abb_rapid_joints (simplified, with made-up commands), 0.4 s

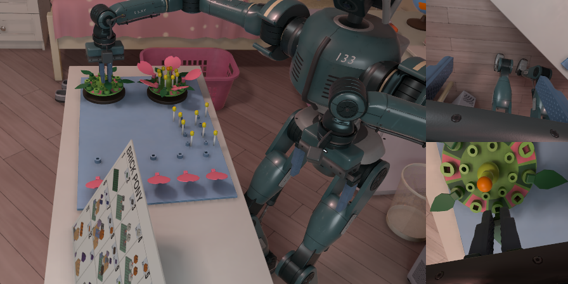R joints 87 78 -93 74 -89 84 103, 431 -572 93, 1 0 -100, -95 30 -1, 10. L joints 119 57 -101 110 -70 97 -127, 409 252 257, 0 0 -100, 0 -100 0, 110. Torso joints 361. Base. Camera 1037 584 858, -55 -57 -61, -77 63 10
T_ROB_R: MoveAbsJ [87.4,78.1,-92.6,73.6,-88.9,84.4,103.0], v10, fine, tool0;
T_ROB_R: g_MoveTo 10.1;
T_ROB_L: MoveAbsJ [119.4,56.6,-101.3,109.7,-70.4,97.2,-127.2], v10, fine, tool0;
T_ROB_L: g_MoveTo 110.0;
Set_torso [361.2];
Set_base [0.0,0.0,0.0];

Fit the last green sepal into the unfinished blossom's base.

T_ROB_R: MoveAbsJ [86.7,77.7,-92.9,72.7,-88.7,84.0,102.7], v10, fine, tool0;
T_ROB_R: g_MoveTo 0.2;
Set_base [0.1,0.0,0.0];
